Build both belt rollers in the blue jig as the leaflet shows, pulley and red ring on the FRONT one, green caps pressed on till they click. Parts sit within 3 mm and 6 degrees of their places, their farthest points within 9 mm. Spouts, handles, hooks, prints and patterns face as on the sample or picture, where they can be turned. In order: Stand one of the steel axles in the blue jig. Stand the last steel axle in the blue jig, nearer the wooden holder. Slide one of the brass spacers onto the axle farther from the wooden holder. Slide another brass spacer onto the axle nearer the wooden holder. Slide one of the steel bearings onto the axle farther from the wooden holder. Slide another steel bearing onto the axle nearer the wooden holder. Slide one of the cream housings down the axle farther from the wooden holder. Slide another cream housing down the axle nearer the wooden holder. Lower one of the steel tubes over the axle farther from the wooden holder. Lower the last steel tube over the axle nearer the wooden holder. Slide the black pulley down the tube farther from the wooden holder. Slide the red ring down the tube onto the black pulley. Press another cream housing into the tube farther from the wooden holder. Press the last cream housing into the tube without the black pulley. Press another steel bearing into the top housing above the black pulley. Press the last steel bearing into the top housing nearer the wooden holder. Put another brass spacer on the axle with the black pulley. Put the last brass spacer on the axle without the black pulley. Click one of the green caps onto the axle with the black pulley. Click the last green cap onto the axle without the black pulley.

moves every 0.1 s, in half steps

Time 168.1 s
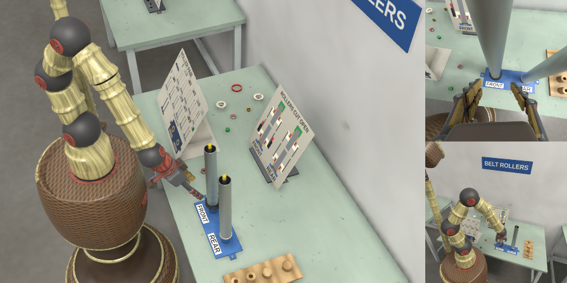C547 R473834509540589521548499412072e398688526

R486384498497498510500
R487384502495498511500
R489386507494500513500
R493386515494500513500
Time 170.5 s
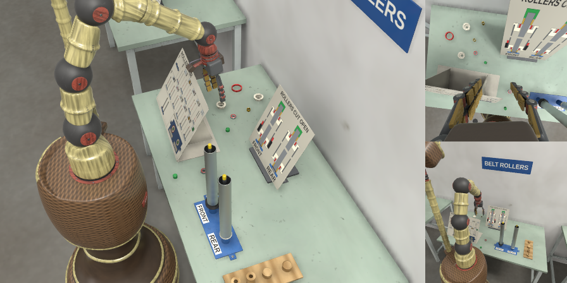C547 R496809604512599505548499412072e410683554

R523550601
R521548601505498497500
R519548602506500495500
R519546602506500495500
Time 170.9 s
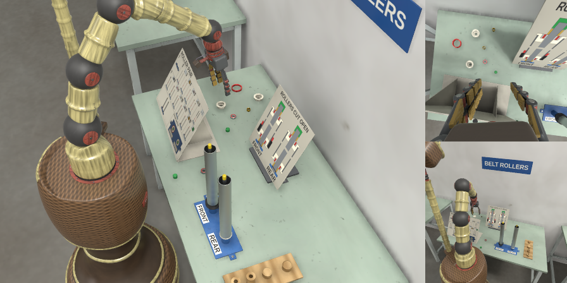C547 R501820625513599506548499412072e422690567

R518546604504500495500
R518546606504498495500
R516546605
R514546605505500497500
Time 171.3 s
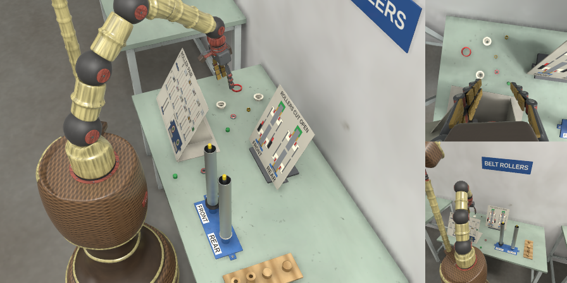C547 R506830647515599507549499413072e430700582

R514546603
R514548603503500497500
R514550603503498497500
R513552600
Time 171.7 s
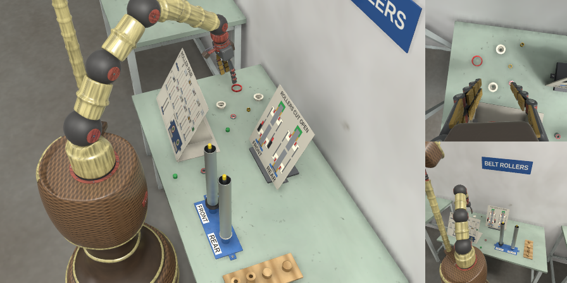C547 R510841669516598508549499413072e437714597

R514554598
R515560595
R517568589
R520576579
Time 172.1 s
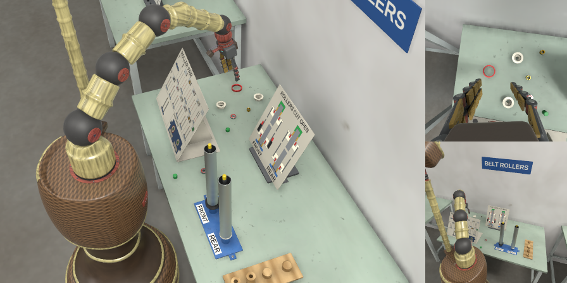C547 R514855688516598508549499413072e443732610

R521580569
R519574548
R516558530
R509534513
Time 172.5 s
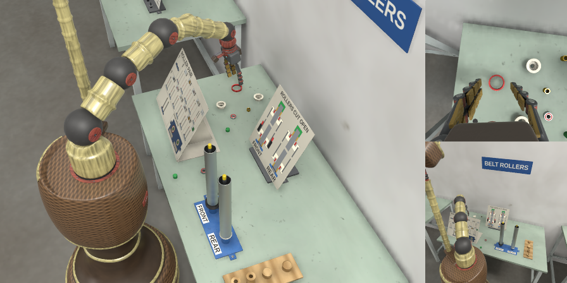C547 R519870697516598508549499413072e447751619

R503512505
R498500501
hold
hold
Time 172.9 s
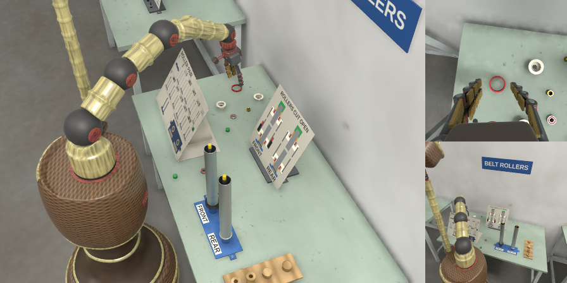C547 R519871698517598509549500413072e448753619

hold
R497506495
R498518493
R496534492
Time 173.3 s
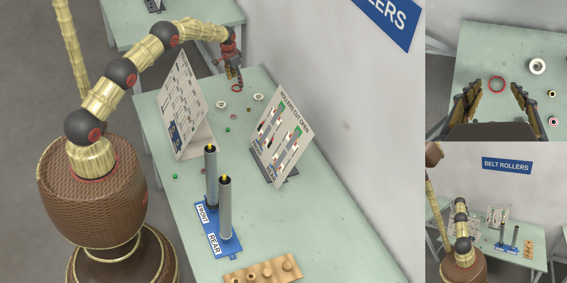C547 R519874697517598509549500413072e448754619

R498542493501500498487
R497536495
R497520497
hold
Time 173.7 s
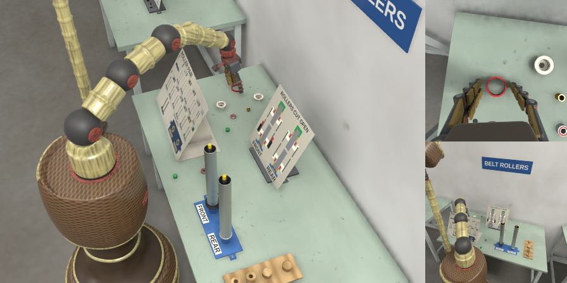C547 R519881697517598509549499413072e449759620

R497496497
hold
R499496498500500500474
hold
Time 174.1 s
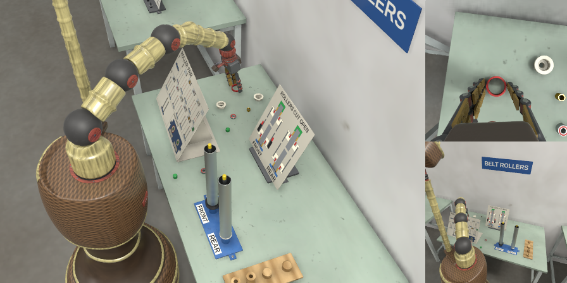C547 R518881697517598509549500413053e449759620

hold
hold
hold
hold
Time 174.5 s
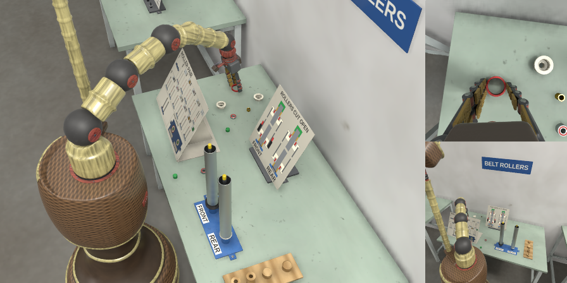C547 R519881697517598509549500413050e449759620

hold
hold
R497486497
R497468495
R498438487
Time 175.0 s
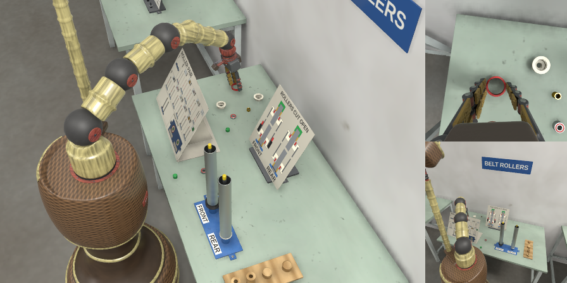C547 R518877696517598509549500413050e448756620

R494414473
R492406451
R489410434
R487418421
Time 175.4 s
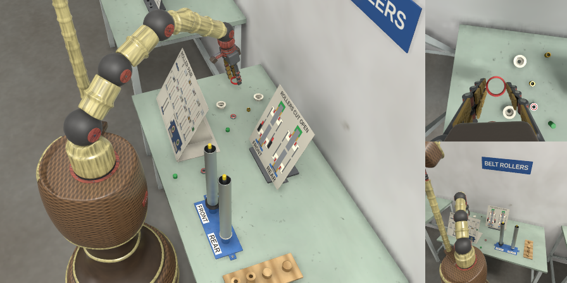C547 R517859685518598510549500413050e445738612

R486420416
R486426410
R486428410
R486432408
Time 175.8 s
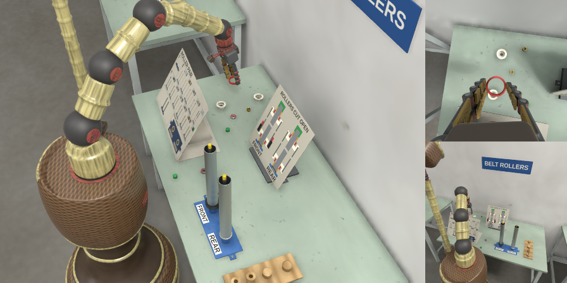C547 R515846669518598510549500413050e441719599

R486432408
R485436405
R485436405
R486434404
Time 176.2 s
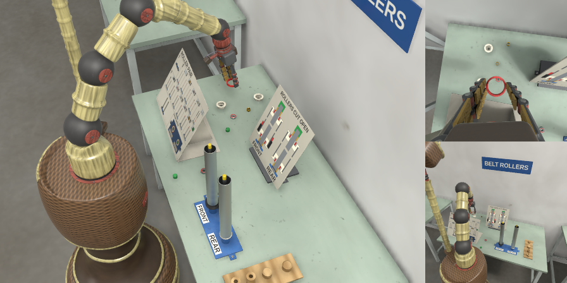C547 R511831647518598510549500413050e434705584

R486434404
R485436405
R485436405
R485434405
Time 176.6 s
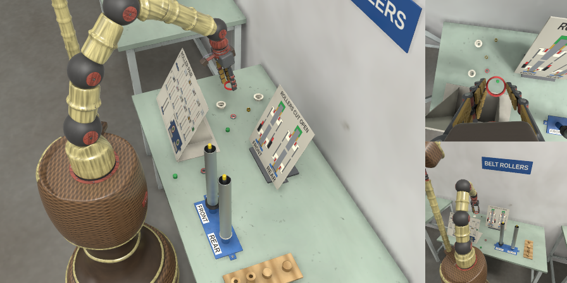C547 R509819629518598510549500413050e425693570

R485434405
R487432406
R487432406
R485434405
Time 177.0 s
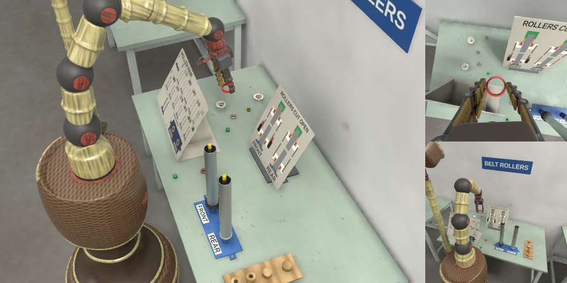C547 R506804607517598510549500413050e415685557

R485436405
R486436404
R486436404
R484440401
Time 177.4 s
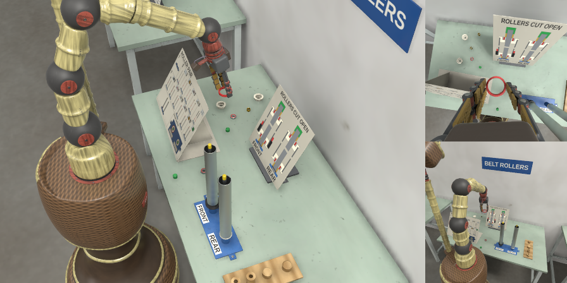C547 R503791587517598510549500413050e403681546

R484442401
R485446399
R486448397
R484452395
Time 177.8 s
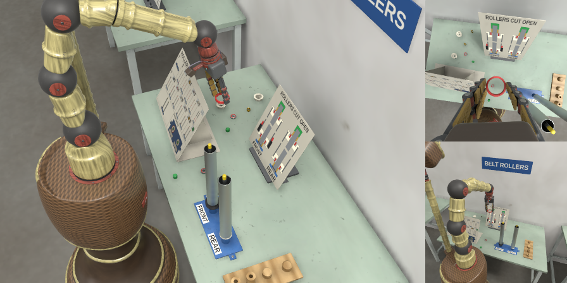C547 R500780565517598510549500413050e392678540

R485456393
R484460390
R484466390
R484476388
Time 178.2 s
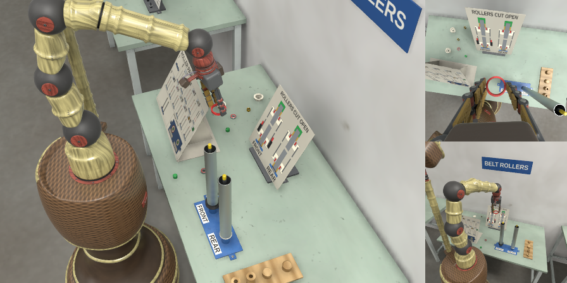C547 R496773543517598510549501413050e384677537

R484488388
R484508397
R485524412
R491528441
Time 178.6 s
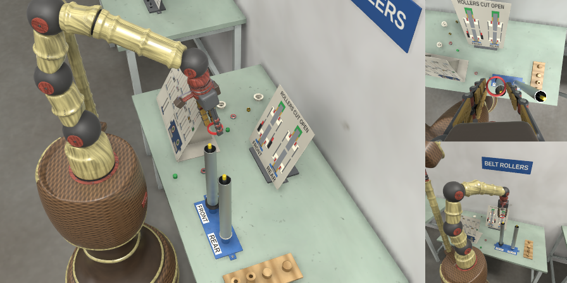C547 R493776523517598510549501413050e383678537

R495524467
R498514487
Re509488499
hold
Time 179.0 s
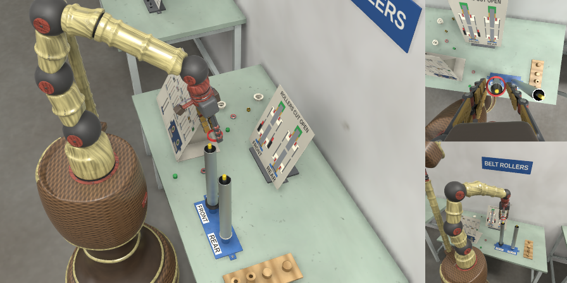C547 R493779520517598509549500413050e385678536

hold
hold
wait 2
R493506496
R490516493
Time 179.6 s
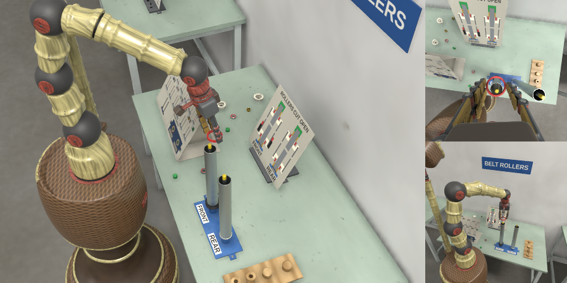C547 R492780520517598509549500413050e385678536

R485528489
R481536488
R481540488
R483534488
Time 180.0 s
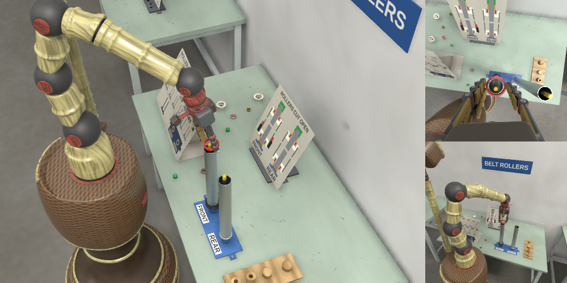C547 R489788518517598510549500413050e385678536

R487524494
R494514498
R496512499
R498512499
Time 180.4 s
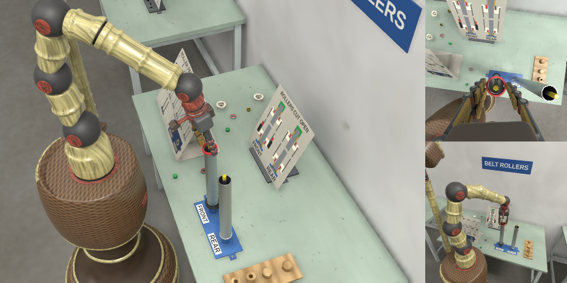C547 R488792518517598509549500413050e386679536

R498510499
hold
hold
hold
R496512499
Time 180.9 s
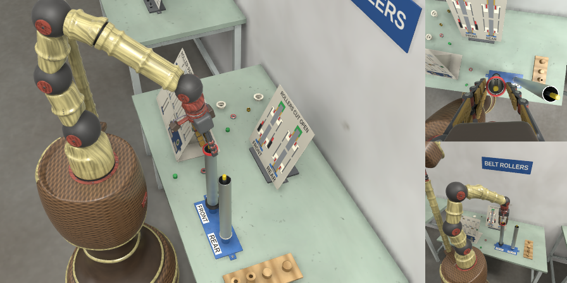C547 R489793518517598509549500413050e386679536

R496520499
R496520499501500496500
R496514499505500491500
R492510498509500484500
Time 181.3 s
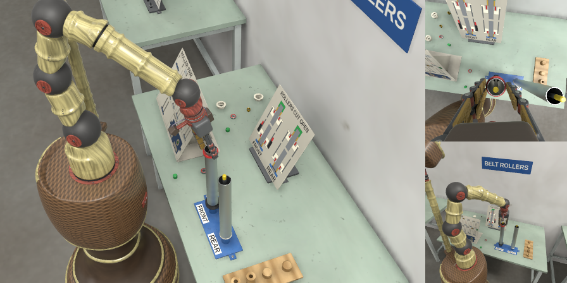C547 R489796518522597512549500413050e386679536

R493508496513500479500
R493506496515500473500
R493506496517500472500
R493508496515500473500
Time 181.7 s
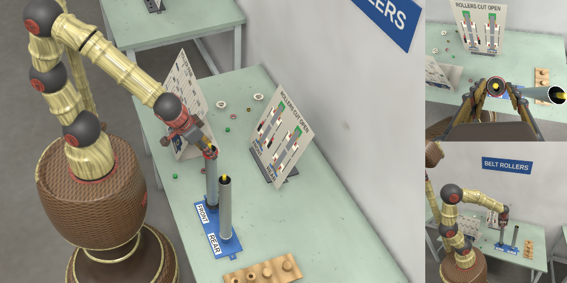C547 R487797517540589522549500413050e380680538

R495508496513502479500
R495508496509502486500
R497508497505500491500
R498508499500500500500
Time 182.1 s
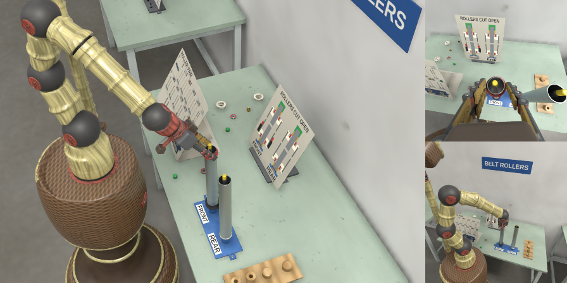C547 R487797516549583526548499412050e377681539

R497512501498500506500
R499514502495500509500
R497520501495500511500
R498538501495500509500
